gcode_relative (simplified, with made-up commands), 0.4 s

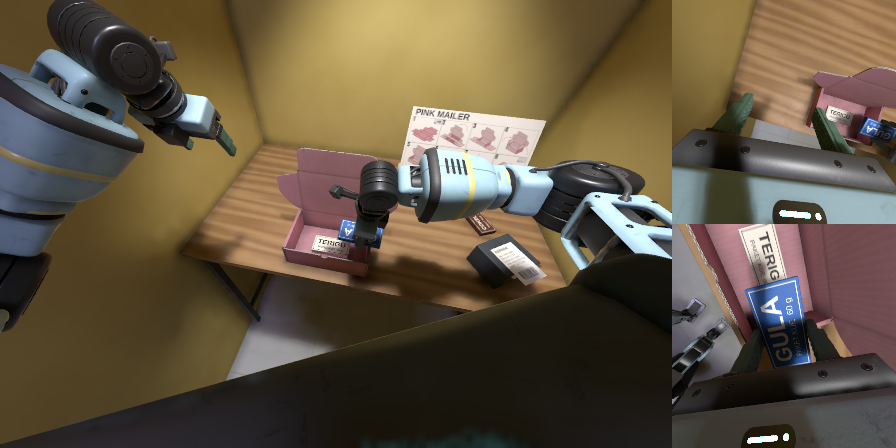R 488 -175 131, 24 -2 -97, 85 -48 22, 57. L 613 132 357, 48 -10 -87, -35 -93 -9, 80. Base. Camera 147 -19 604, 62 -16 -76, -24 -97 0

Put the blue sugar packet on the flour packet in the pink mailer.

T1 G91 G1 X40.4 Y67.2 Z-8.4 A-1.8 B0.0 C1.8 S54.8
